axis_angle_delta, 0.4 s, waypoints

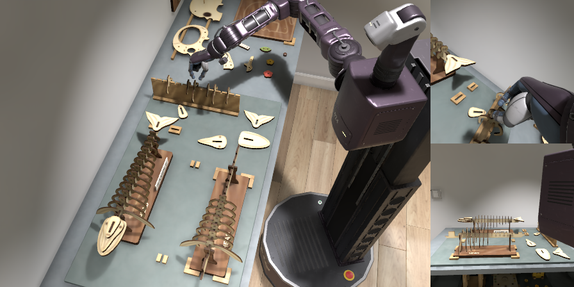R 478 -405 202, 15 13 -98, 92 -38 9, 5, tips 13 27 104, 13 51 105, 5 37 62, -8 34 55, -18 32 50. Base. Camera 637 659 1289, -12 -57 -81, -98 21 0

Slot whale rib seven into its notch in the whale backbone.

position: 0.2 -2.9 -3.6; rotation: -0.05 -0.02 -1.00 7.4; gripper: 0.5; thumb: 0.0 0.0 0.0; index: 0.0 0.0 0.0; middle: 0.0 0.0 0.0; ring: 0.0 0.0 0.0; little: 0.0 0.0 0.0
base: 0.0 0.0 0.0
